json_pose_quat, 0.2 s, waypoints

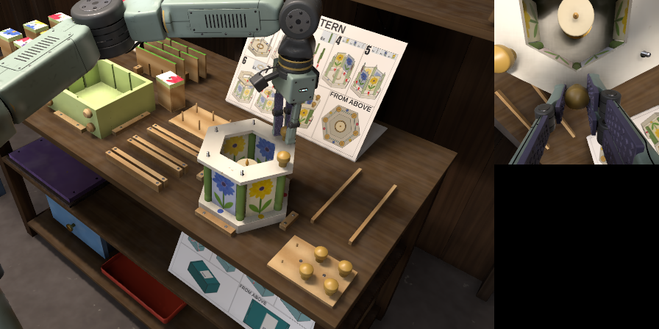R 617 -438 164, 0 0 -100, 81 58 0, 24. Camera -140 -526 701, 75 17 -64, 25 -97 4
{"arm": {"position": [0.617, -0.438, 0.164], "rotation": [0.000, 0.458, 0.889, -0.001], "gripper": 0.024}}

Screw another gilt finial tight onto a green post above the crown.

{"arm": {"position": [0.617, -0.438, 0.163], "rotation": [0.000, 0.562, 0.827, 0.000], "gripper": 0.000}}
